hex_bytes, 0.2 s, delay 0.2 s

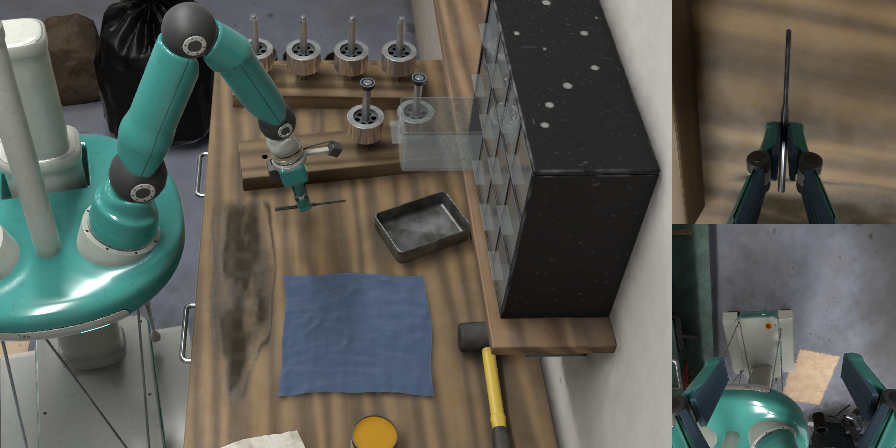R -632 1261 819, 0 100 0, -97 0 -22, 96. L -43 1493 1449, 21 98 4, 19 0 -98, 6. Camera 1540, 1 73 68, 100 -2 0

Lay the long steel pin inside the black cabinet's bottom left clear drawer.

7F57F8715800800800000838801720800800800FFF
